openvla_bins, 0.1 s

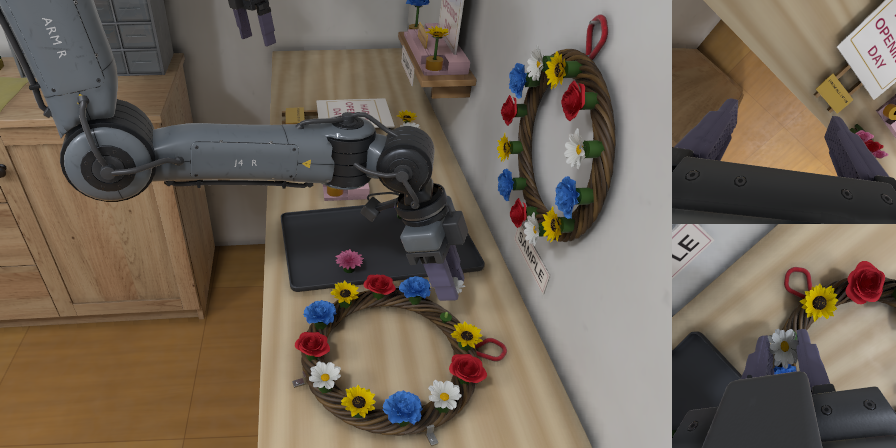R 166 87 793, 37 81 45, -39 57 -72, 29. L -191 -456 1320, 15 78 61, 64 39 -66, 94. Base. Camera 644, 0 -78 -62

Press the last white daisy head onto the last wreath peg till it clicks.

128 131 130 128 128 128 74 128 128 128 128 128 128 255 128 128 128
